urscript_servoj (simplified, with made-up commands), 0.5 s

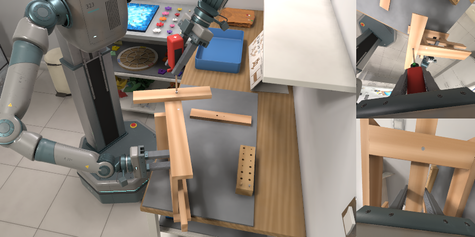R joints 44 51 -73 89 34 22 -64, 712 -185 949, 65 76 0, 0 0 -100, 50. L joints 101 20 -84 86 -56 76 133, 584 -71 1222, -21 -52 -82, 92 -38 0, 42. Torso joints 771. Base. Camera 1168 -672 1818, -48 52 -71, 74 68 -1
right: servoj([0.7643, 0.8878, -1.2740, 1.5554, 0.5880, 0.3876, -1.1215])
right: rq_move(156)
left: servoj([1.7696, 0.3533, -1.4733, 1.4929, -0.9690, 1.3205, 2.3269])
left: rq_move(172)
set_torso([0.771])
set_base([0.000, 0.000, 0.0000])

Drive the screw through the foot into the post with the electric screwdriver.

right: servoj([0.7684, 0.8877, -1.2759, 1.5560, 0.5875, 0.3903, -1.1175])
right: rq_move(176)
left: servoj([1.7470, 0.3517, -1.4867, 1.4982, -0.9833, 1.3115, 2.3148])
left: rq_move(191)
set_base([0.000, 0.000, -0.0004])
